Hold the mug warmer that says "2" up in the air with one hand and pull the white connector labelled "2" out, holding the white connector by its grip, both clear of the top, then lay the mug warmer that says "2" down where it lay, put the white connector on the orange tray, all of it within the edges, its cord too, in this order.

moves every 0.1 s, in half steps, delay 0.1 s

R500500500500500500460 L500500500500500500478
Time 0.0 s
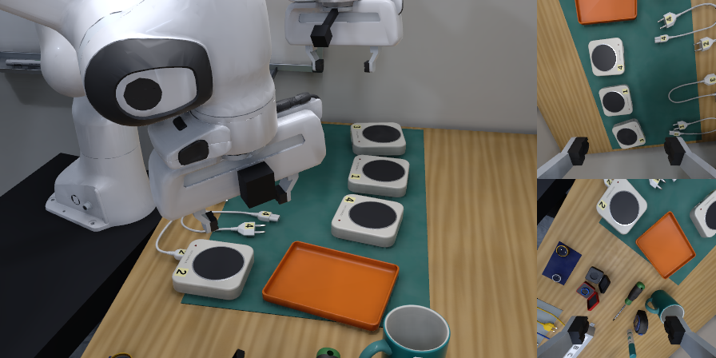C532 R489602398504599513589490544080e382512348 L528600500505599484410512543080e414506505

R496504505500498500500 L497500495499508503500
R489508513500494500500 L493502488499520505500
R483514526497488499500 L488504479499536510500
R477520535495482499500 L481506472500552516500
R471526541495478499500 L478506467500560519500
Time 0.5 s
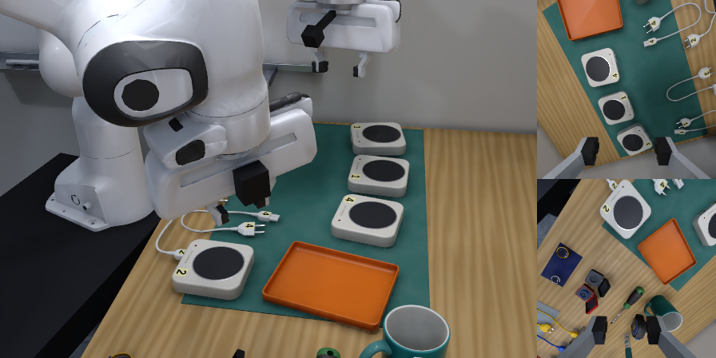C532 R487604402504599512586490550040e382513349 L526601496496599484421507561058e416506505

R471526541496478498500 L475508466500562519500
R472526543497480499500 L475506466498562520500
R472526543497480499500 L476506465496560521500
R471526541497478499500 L478506467494558520500
R469524542496478498500 L478506467490558522500
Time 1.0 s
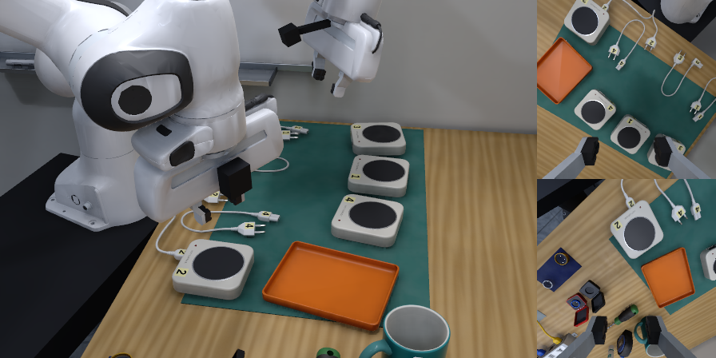C532 R479612413503600509574492567040e383514352 L519602487471595492469498595058e423506504

R470524544495480499500 L478506467486558523500
R472526543496480500500 L478506464484556524500
R471524541497480499500 L476506465481554526500
R471524541497478499500 L478506464477552528500
R469526542496478500500 L478506467475550529500
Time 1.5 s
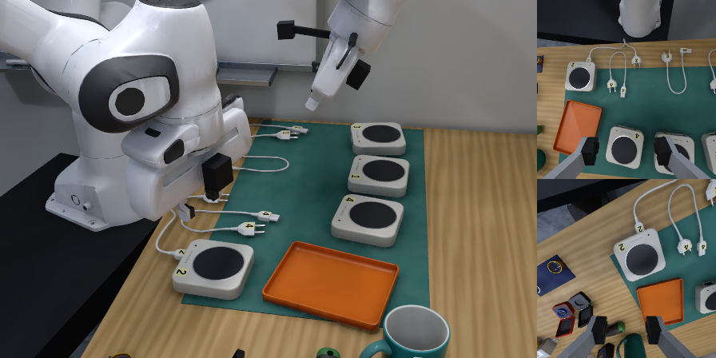C532 R470619426502600506557494582040e385516357 L512604477446584501527516595058e435507500

R472526543496480500500 L478504467475550529500
R472524543497480499500 L476506465473550528500
R471524541498478501500 L478506467469548530500
R469524542498478501500 L478504467468544531500
R473526540496480500500 L479504466465540531500
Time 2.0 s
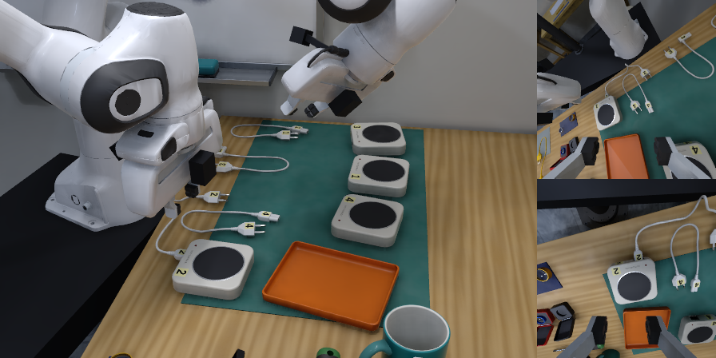C532 R463625437500600503541497591040e387518361 L506605469429570509556547569058e444510495

R471526541497480499500 L476506465461538533500
R475528536498482501500 L476506465460536534500
R483532526498486501500 L479506466459534537500
R488534519498492501500 L479504466459534537500
R492534510500496500500 L480504470463530532500
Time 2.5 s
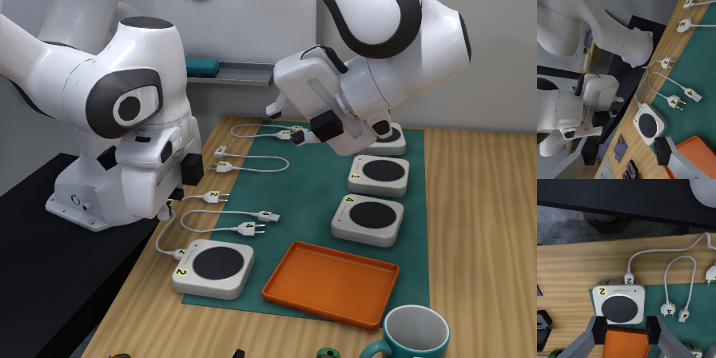C532 R456634447499600500525500597040e391523368 L499607458413547516549585517058e457516489

R497532502 L482502474467526527500
R498526501 L487502482476520522500
R502516499 L493504488485512514500
R502508499 L496502493492506507500
R500502500
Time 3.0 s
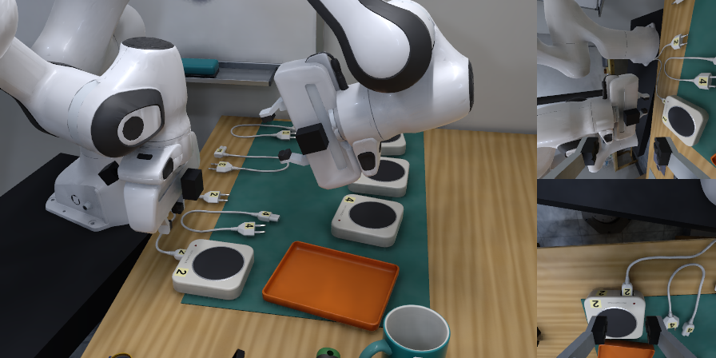C532 R456640447499600500524500597040e393525369 L496607454409536522535593492058e462520486

R500500500
hold
hold
R501516502 L500500500
R503532501499500498500
R504554500
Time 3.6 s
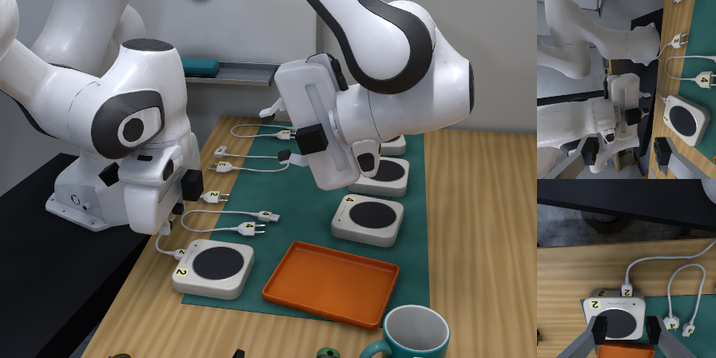C532 R456641447500600500524500597040e394526370 L496607454409535523534594491058e463520486

R505562501
R503566501
R501558502
R500538500
R500520500
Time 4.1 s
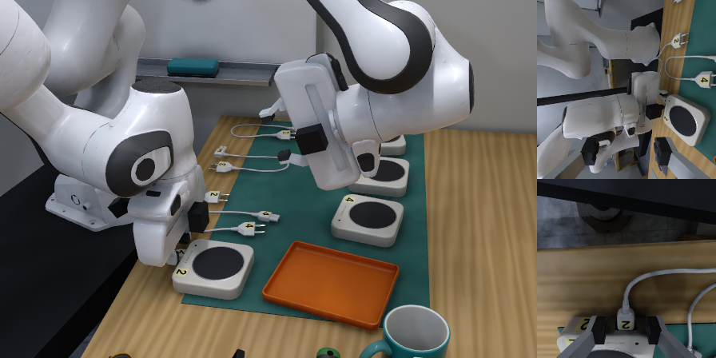C532 R457657447500600499524501597040e400534375 L496607453409535523534594491058e463520486

hold
hold
hold
R500500500500500500460
hold
hold
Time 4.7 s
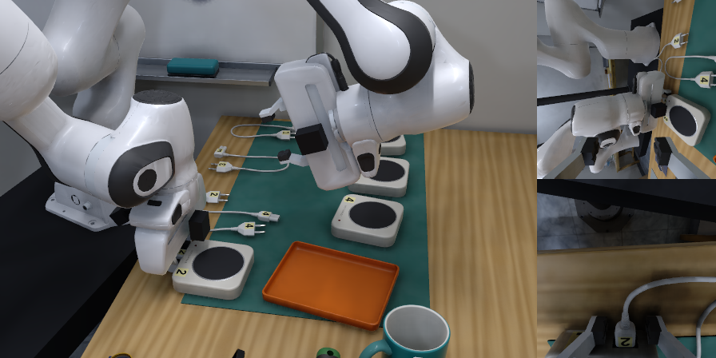C532 R457660447500600500524500597040e401535376 L496607454409535523534594491058e463520486

hold
hold
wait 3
R500496500 L500500496
R500488500 L497502490
R500476500 L493502481
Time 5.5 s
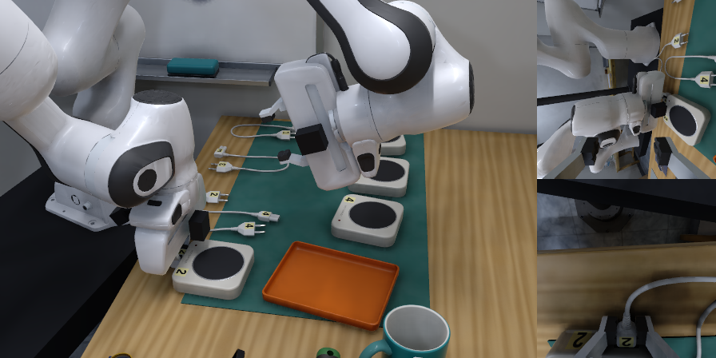C532 R457660447500600500524500597018e401535376 L496607453409535523534594491058e463520485

R501464502500502496500 L492504475
R503452505498502489500 L490504468
R505440509495500484500 L489504467
R507432512493498476500 L488504465
R510430513492500472500 L489506467
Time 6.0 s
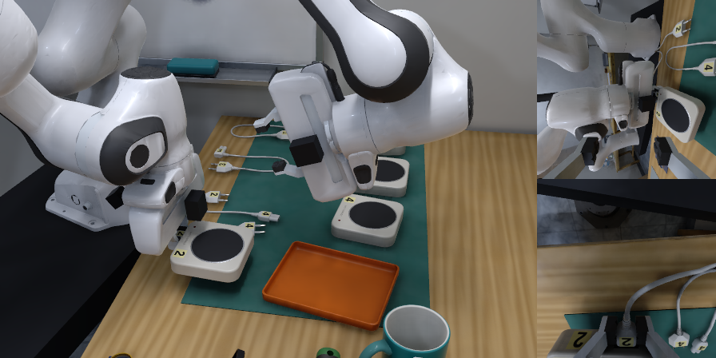C532 R458647448509600498525500597018e393528374 L493608445409535523534594491058e463521483

R508430514492500472500 L491504466500500500500
R508430514492500472500 L492504467
R507438512493500474500 L492504472
R505448511496500479500 L491504477
R504466507496500486500 L495502484
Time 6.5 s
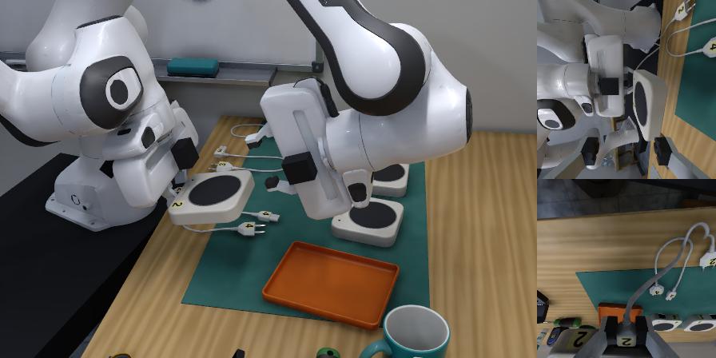C532 R460631452531595493525499597018e385522373 L491609437409535523534594492058e464523480

R503480505497500490500 L497500490
R502490503
R500494500 L499500498
hold
hold
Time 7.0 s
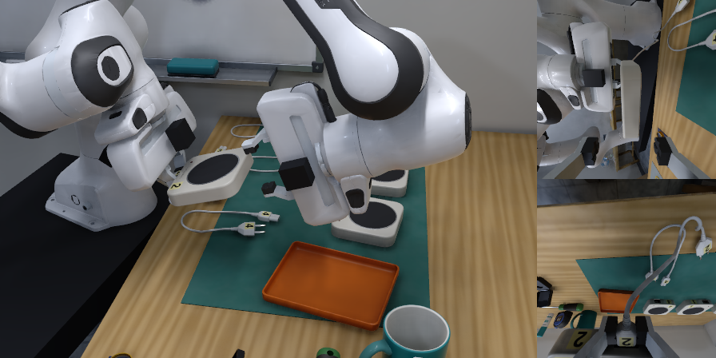C532 R460625453538592491525499597018e382521373 L490610435409535523534594492058e464523480

hold
hold
hold
L494504501
R500500500499500498500 L484508505501500502500
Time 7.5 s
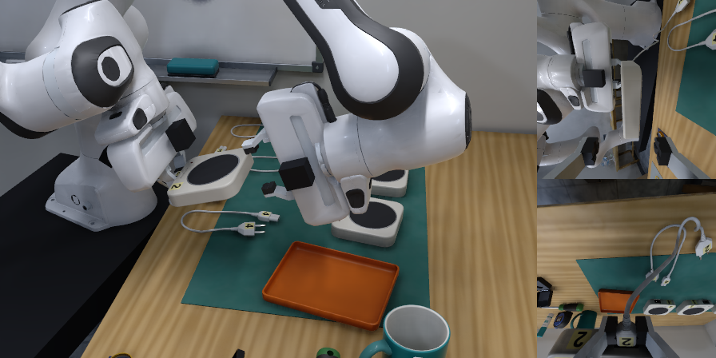C532 R460625453538592491525499597018e382521373 L490610435409535523534594492058e464523480

L474514507502500503500
L465518507503500505500
L463520508503500505500
L467518508502500503500
L478512506
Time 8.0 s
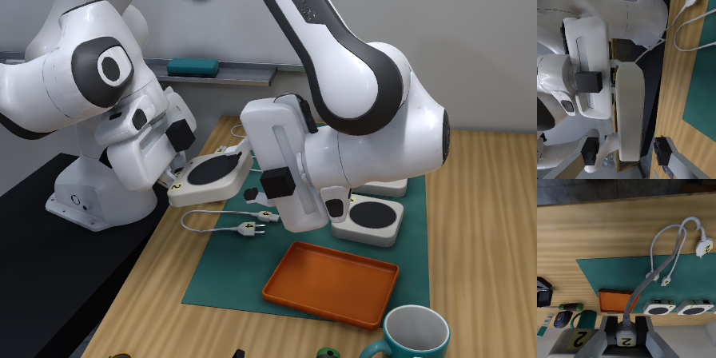C532 R460626452538592491525500597018e382521373 L483614437408531524531595494058e463522480

L488506503503500501500
L494502501
R500498500 L498502501500500500500
hold
hold
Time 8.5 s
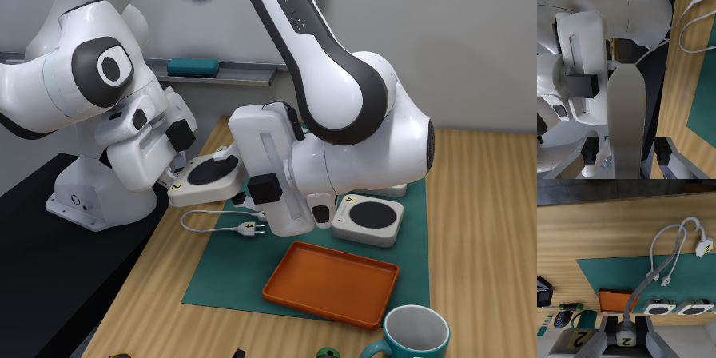C532 R460626453538592491525500597018e382521373 L479616438408530524530595495058e462521480

hold
L500500500500500500460
L500500500500500500460
L500500500500500500460
hold
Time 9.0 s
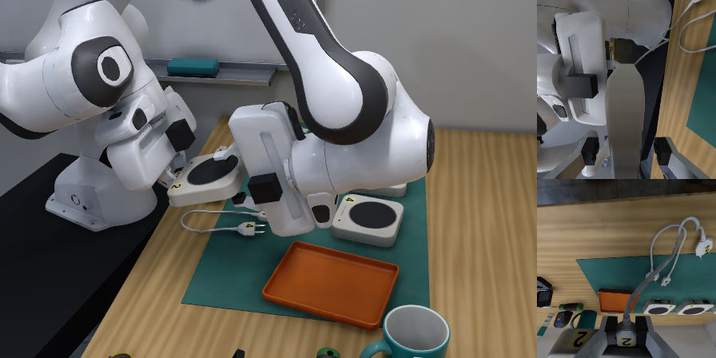C532 R460626452538592491525499597018e382521373 L479616438408530524530595495054e462521480

L500500500500500500460
L500500500500500500468
hold
hold
hold
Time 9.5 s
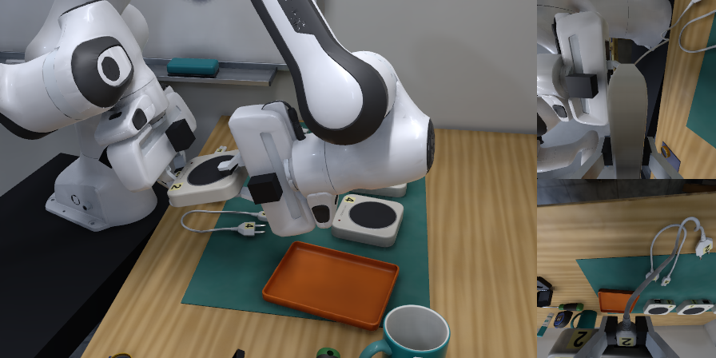C532 R461626452538592491525500597018e382521373 L479616438408530524530595495023e462521480

hold
R494500501
R488502503
R483504506
R476506507 L504498500
R468510510
R462512514
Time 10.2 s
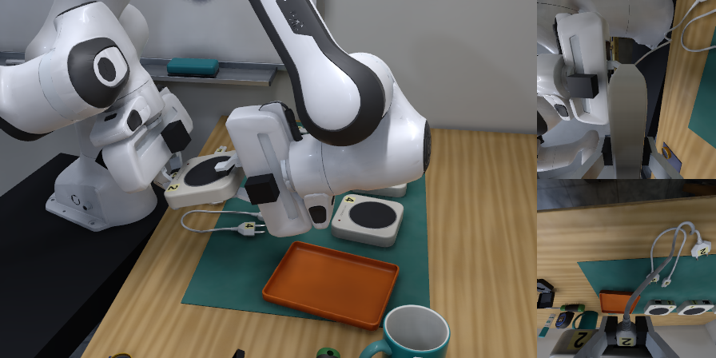C532 R458626453538592490526499597018e382521373 L478616438407530523529596495023e461521480

R462512514
R476506507
R493502500
R497502499
hold
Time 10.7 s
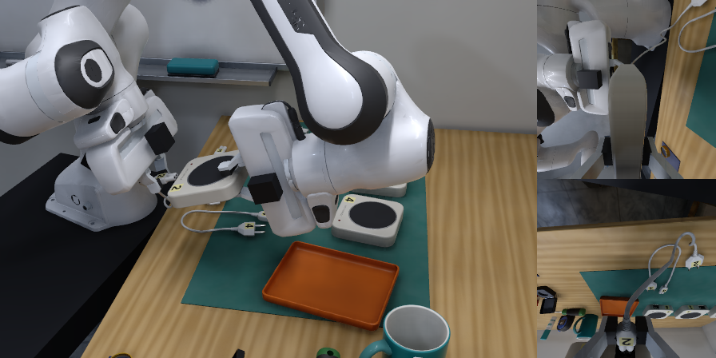C532 R452628455539592490525500597018e380520374 L479616438408531524530595494023e462521480

hold
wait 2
Le495500491
Le491500485
hold
R497498502 L502506499
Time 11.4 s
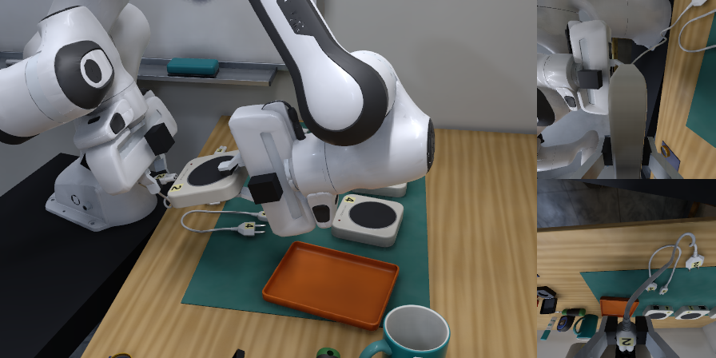C532 R452628455538592490525500597018e380520374 L479616438408530524530595495023e461521478

R493498504 L504514500e504508488
R488496507 L505524497499500498500
R486494508 L502530496499500494500
R485496509 L493530497496500486500
R486500508 L484528493494500478500
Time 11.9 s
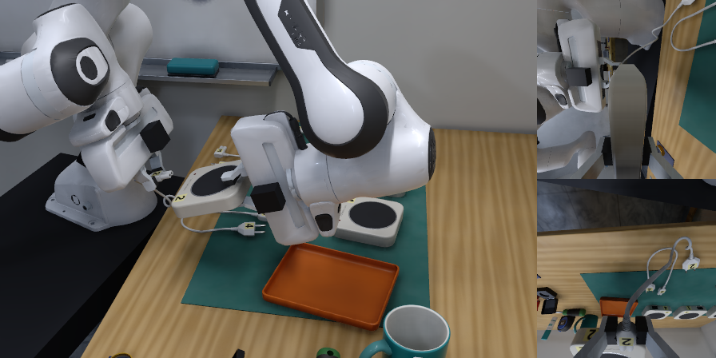C532 R450627456538592490525500597018e379520374 L480620437408533524532595494023e461523476

R488506507501500502500 L475524494492500467500
R490510503 L471522494490500464500
R493514500499500503500 L470520493489500462500
R494516501 L471522492492500463500
R494518501502500503500 L473524493491500466500
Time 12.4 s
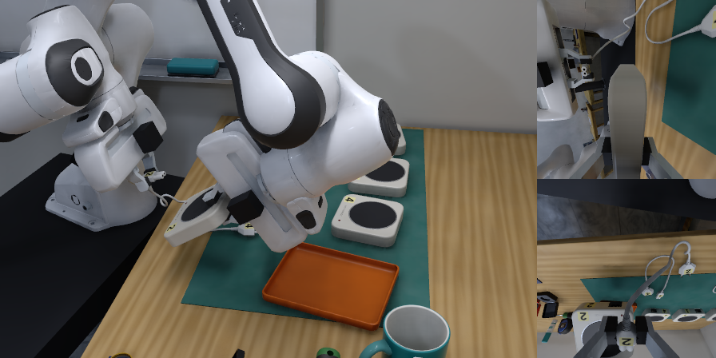C532 R447629457537592491525500597018e379520375 L474628435422559520557581486023e449514481

R494518501 L475526494491500470500
R494516501501500502500 L484536496495500480500
R494516501499500503500 L492544498498500489500
R494516501 L497542499
R494518501501500502500 L500532500
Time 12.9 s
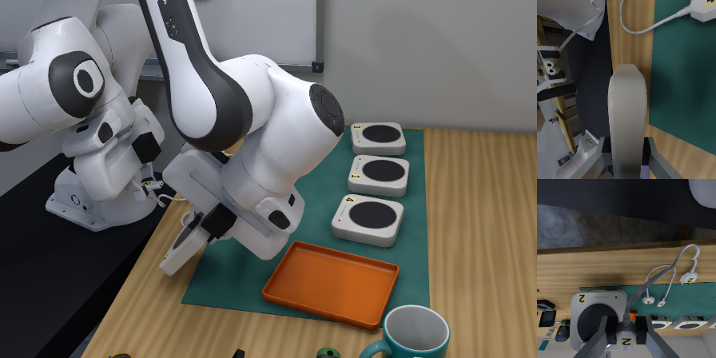C532 R445634458535593491525500597018e380522376 L468638434437576516574565482023e442512482

R494514501501500502500 L500522500
R497510499 L500512500
R497504499501498502500
L500502500
R501498502500500500500
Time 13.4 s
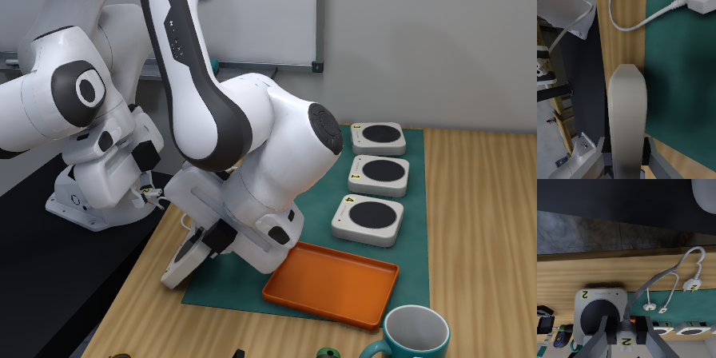C532 R444637458534594492525500597018e381523377 L468642434437576516574565482023e444513481

hold
L500502500
L500502500497500499540
L500502500497500499540
L500502500499500498540
L500502500499500498540
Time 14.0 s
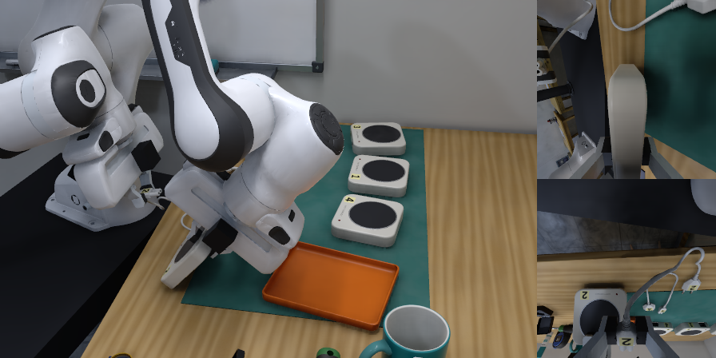C532 R444637458534594492525500597018e381523377 L468642434437576516574565482023e444513481

R500500500 L500502500499500498540
L500500500499500498531
hold
hold
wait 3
Le493500492
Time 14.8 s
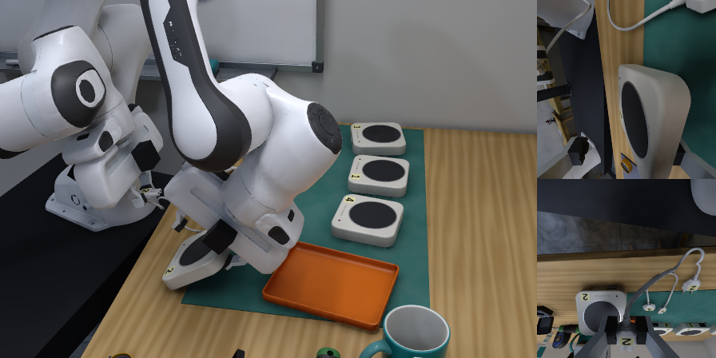C532 R444637458534594492525500597018e381523377 L468643434438577516574564482080e444513481

hold
L502502499
L509512499497500490500
L516524495496500481500
L517530494495502477500
